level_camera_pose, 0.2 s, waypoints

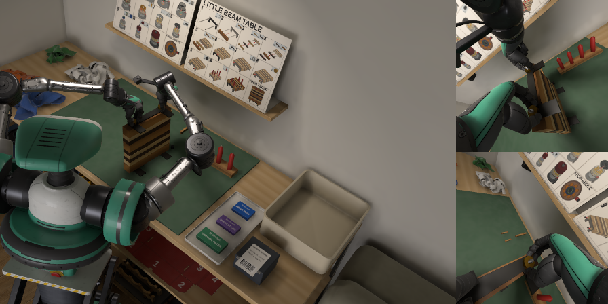R -110 1150 1502, 0 100 0, 4 0 100, 17, tips 10 31 123, 24 65 125, 6 63 124, -10 43 56, -22 42 51. L -207 1149 1386, 0 100 1, -47 1 -88, 17, tips 19 -32 123, 23 -62 124, 5 -65 125, -10 -41 57, -22 -41 51. Base. Camera 2232, 9 67 74, 99 -14 0
R473787626500600500504500600017t500500500i500500500m500500500r500500500l500500500 L448787597500600501453501412017t500500500i500500500m500500500r500500500l500500500 B500500500

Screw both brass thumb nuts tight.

R473787626500600500513500599001t510525491i497487496m499491497 L448787597500600501445501416002t496478492i499509497m501512495r499499500
